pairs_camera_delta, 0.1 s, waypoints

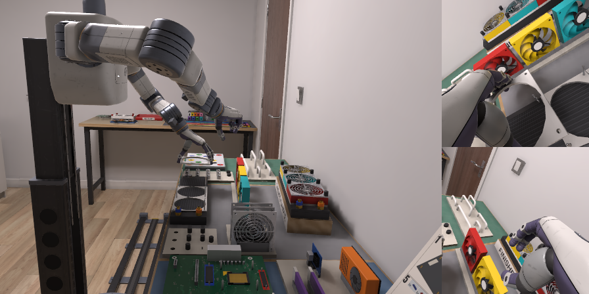R 26 -50 1180, 12 79 60, 67 -51 54, 40, tips 15 19 124, 24 74 125, 7 74 125, -10 40 66, -21 39 60. L -103 62 1355, -2 99 14, -100 -1 -4, 96, tips 16 22 117, 22 -111 121, 4 -107 125, -12 -109 120, -28 -102 104. Base. Camera 1299, 3 -97 -22

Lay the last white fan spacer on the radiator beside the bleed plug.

R: position x=+15 y=+9 z=+41 rotation rx=-5.3 ry=+10.6 rz=+6.6 grip=+1 thumb thumb_x=+0 thumb_y=-1 thumb_z=+0 index index_x=+0 index_y=+0 index_z=+0 ring ring_x=+0 ring_y=+0 ring_z=+0 little little_x=+1 little_y=+0 little_z=-1 | L: position x=-12 y=+30 z=+29 rotation rx=+3.7 ry=-0.1 rz=+0.8 thumb thumb_x=-2 thumb_y=-2 thumb_z=+0 index index_x=+0 index_y=+8 index_z=+3 middle middle_x=+1 middle_y=+8 middle_z=+1 ring ring_x=+0 ring_y=+2 ring_z=+1 little little_x=+0 little_y=+0 little_z=+0 | base forward=+0 left=+0 turn_left=+0.0
